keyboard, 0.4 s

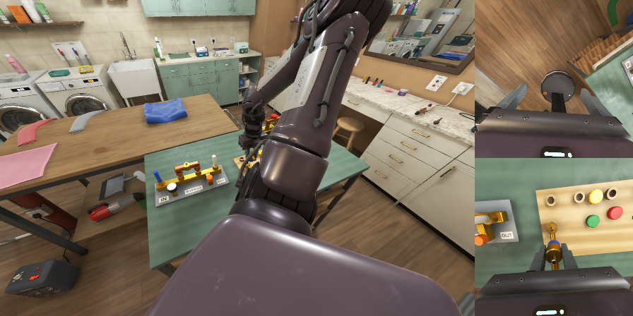R 64 494 527, 0 100 0, 91 0 41, 29. L -426 281 -39, 0 100 0, 34 0 94, 110. Base. Head -70 44. Camera 615, 0 69 72, 100 0 0

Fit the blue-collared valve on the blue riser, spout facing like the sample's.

R> a88 r14 s36 x29
